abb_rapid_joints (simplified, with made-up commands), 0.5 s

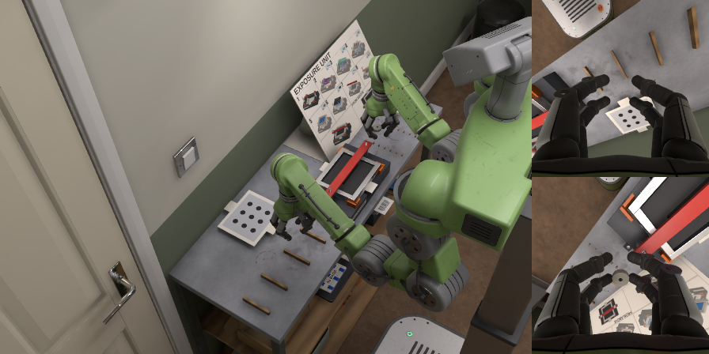R joints 21 -25 77 64 115 153 49, 433 -333 144, 0 -1 -100, 70 71 -1, 20, tips 18 -18 147, 18 18 147, -18 19 147, -18 -19 147. L joints -10 -20 71 68 106 164 -4, 455 129 150, 0 -1 -100, 50 86 -1, 30, tips 19 23 146, 18 -23 146, -18 -23 147, -18 23 147. Torso joints 791. Base. Camera -134 942 1562, 41 -50 -76, -82 -56 -7
T_ROB_R: MoveAbsJ [20.8,-25.1,76.7,63.7,115.0,153.1,49.4], v10, fine, tool0;
T_ROB_R: g_MoveTo 19.6;
T_ROB_R: Set_thumb [18.3,-17.9,146.5];
T_ROB_R: Set_index [18.4,17.7,146.5];
T_ROB_R: Set_middle [-18.4,19.3,146.9];
T_ROB_R: Set_ring [-18.4,-19.3,146.9];
T_ROB_L: MoveAbsJ [-10.2,-20.5,70.6,68.1,106.1,164.0,-4.2], v10, fine, tool0;
T_ROB_L: g_MoveTo 30.2;
T_ROB_L: Set_thumb [18.5,23.0,146.1];
T_ROB_L: Set_index [18.4,-23.2,146.4];
T_ROB_L: Set_middle [-18.4,-23.2,146.6];
T_ROB_L: Set_ring [-18.4,22.5,146.6];
Set_torso [791.1];
Set_base [0.0,0.0,0.0];

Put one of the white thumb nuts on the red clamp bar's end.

T_ROB_R: MoveAbsJ [1.7,-33.1,87.7,60.2,116.3,152.2,37.9], v300, fine, tool0;
T_ROB_R: g_MoveTo 19.4;
T_ROB_R: Set_thumb [18.3,-18.2,146.8];
T_ROB_R: Set_index [18.4,17.6,146.7];
T_ROB_R: Set_middle [-18.4,13.4,145.4];
T_ROB_R: Set_ring [-18.4,-13.3,144.9];
T_ROB_L: MoveAbsJ [-10.1,-19.5,68.0,70.0,105.6,164.6,-4.8], v30, fine, tool0;
T_ROB_L: g_MoveTo 30.0;
T_ROB_L: Set_thumb [18.5,23.1,146.1];
T_ROB_L: Set_index [18.4,-22.9,146.3];
T_ROB_L: Set_middle [-18.4,-22.9,146.5];
T_ROB_L: Set_ring [-18.4,21.8,146.6];
Set_torso [795.7];
